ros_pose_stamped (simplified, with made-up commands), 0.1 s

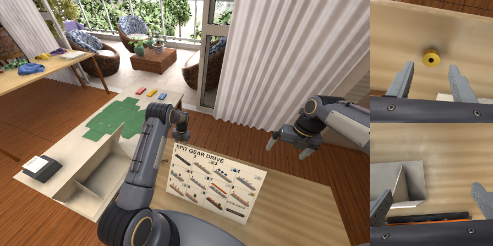R 482 -239 1121, 0 0 -100, 0 -100 0, 110. L 558 248 827, -21 -1 -98, 7 -100 0, 48. Base. Camera 50 28 1597, 66 25 -71, 35 -94 0
right_pose: {position: {x: 0.4818, y: -0.2386, z: 1.1215}, orientation: {x: -1.000, y: 0.000, z: 0.001, w: 0.000}}
right_gripper: {position: 0.1100}
left_pose: {position: {x: 0.5581, y: 0.2477, z: 0.8272}, orientation: {x: 0.994, y: 0.033, z: -0.105, w: 0.003}}
left_gripper: {position: 0.0481}
base: {forward: 0.0000, left: 0.0000, turn_left: 0.000}

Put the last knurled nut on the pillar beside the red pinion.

right_pose: {position: {x: 0.4821, y: -0.2387, z: 1.1213}, orientation: {x: -1.000, y: 0.000, z: 0.001, w: 0.000}}
left_pose: {position: {x: 0.5578, y: 0.2482, z: 0.8104}, orientation: {x: 0.994, y: 0.033, z: -0.105, w: 0.004}}
base: {forward: 0.0001, left: 0.0000, turn_left: 0.000}
